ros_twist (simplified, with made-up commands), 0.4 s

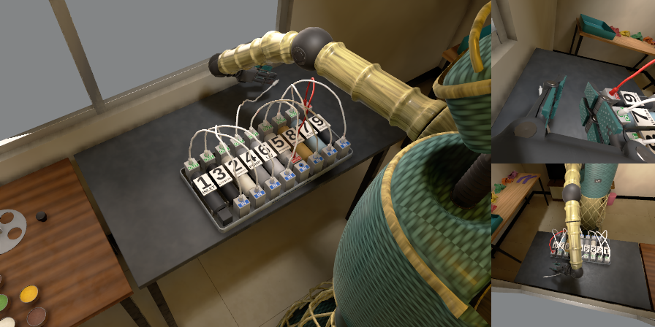R 912 -343 162, -25 -84 -48, -96 28 1, 36. Base. Camera 13 515 1295, 44 -37 -82, -62 -78 2

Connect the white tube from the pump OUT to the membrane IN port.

twist: {linear: {x: 0.114, y: -0.172, z: -0.120}, angular: {x: -0.20, y: 0.02, z: 0.89}}
gripper: {position: 0.041}
cmd_vel: {linear: {x: 0.000, y: 0.000}, angular: {z: 0.000}}
